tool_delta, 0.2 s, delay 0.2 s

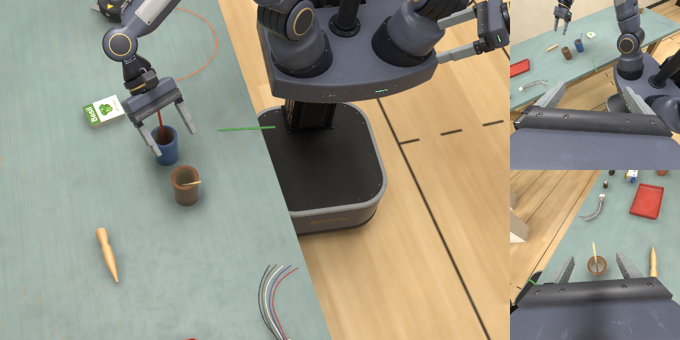R -124 1066 686, 47 68 -57, -77 -1 -64, 80. L 427 908 842, -80 59 8, 23 20 95, 110. Camera 1279, 4 87 50, 100 -4 0

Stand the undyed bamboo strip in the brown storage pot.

R509500486500500500500 L500500500500500500500
